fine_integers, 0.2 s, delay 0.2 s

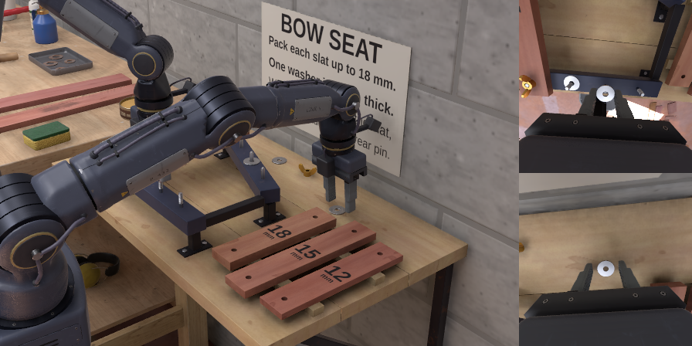R 705 -158 22, 10 1 -99, 5 -100 0, 48. L 382 -3 119, 0 0 -100, 5 -100 0, 33. Base. Camera -152 -1135 735, 50 74 -45, 83 -56 -1
70486,-15766,2250,-31311,-758,-1651,4776,38155,-317,11865,31404,801,-18,3280,0,0,0

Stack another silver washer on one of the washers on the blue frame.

70411,-15815,1212,-31316,-758,-1660,4776,38136,-287,10431,31396,804,-21,2900,4,6,-1
